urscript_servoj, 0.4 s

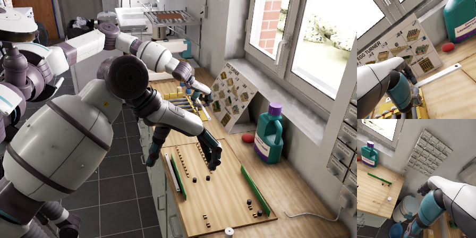R joints 97 73 -46 112 78 -94 34, 621 -423 479, 0 0 -100, 100 0 0, 119, tips 21 -14 152, 30 130 154, 6 130 155. L joints 116 63 -118 91 60 -47 60, 789 486 115, 0 1 -100, -96 -27 0, 0, tips 24 -43 133, 27 -72 136, 9 -56 78. Torso joints 523. Base. Camera 587 -962 922, 4 85 -52, 100 -4 1
servoj([1.6981, 1.2662, -0.8025, 1.9477, 1.3650, -1.6348, 0.5878]) # right
rq_move(0) # right
set_thumb([0.021, -0.014, 0.152]) # right
set_index([0.030, 0.130, 0.154]) # right
set_middle([0.006, 0.130, 0.155]) # right
servoj([2.0310, 1.1082, -2.0554, 1.5940, 1.0540, -0.8169, 1.0395]) # left
rq_move(254) # left
set_thumb([0.024, -0.043, 0.133]) # left
set_index([0.027, -0.072, 0.136]) # left
set_middle([0.009, -0.056, 0.078]) # left
set_torso([0.523])
set_base([0.000, 0.000, 0.0000])

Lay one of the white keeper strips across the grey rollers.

servoj([1.6979, 1.2653, -0.8034, 1.9482, 1.3637, -1.6360, 0.5883]) # right
set_thumb([0.021, -0.013, 0.152]) # right
servoj([2.0795, 1.2294, -2.0771, 1.5321, 1.1830, -0.7612, 0.8001]) # left
rq_move(255) # left
set_thumb([0.026, -0.056, 0.126]) # left
set_index([0.030, -0.057, 0.128]) # left
set_middle([0.008, -0.056, 0.078]) # left
set_base([0.000, 0.000, 0.0001])
